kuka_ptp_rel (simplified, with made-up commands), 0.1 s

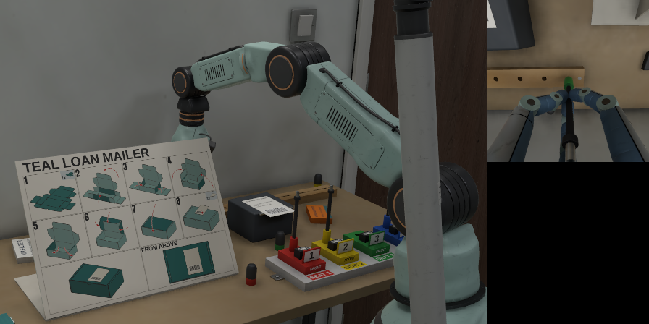R joints 18 46 54 3 70 -53, 602 -197 108, 0 0 -100, 83 56 -1, 3, tips 0 -8 146, 10 5 146, -9 5 147. Torso joints 205. Base. Camera -342 1221 702, 47 -83 -30, -86 -50 5

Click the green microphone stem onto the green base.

PTP_REL {A1 0.44, A2 -2.20, A3 2.07, A4 0.07, A5 0.14, A6 -0.45}
GRIP(0.0)
